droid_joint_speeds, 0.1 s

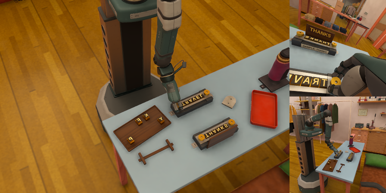R joints -1 62 126 -49 26, 496 38 771, 10 26 -96, 94 -33 1, 19, tips 16 29 124, 24 61 125, 6 65 125. Torso joints 712. Camera 1162 -397 1894, -55 22 -80, 38 92 -1

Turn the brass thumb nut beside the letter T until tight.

[0.00, 0.00, 0.00, 0.00, 0.00, 1.00, 0.000, 0.000, 0.000, 0.000, 0.000, 0.000, 0.000, 0.000, 0.000, 0.000]
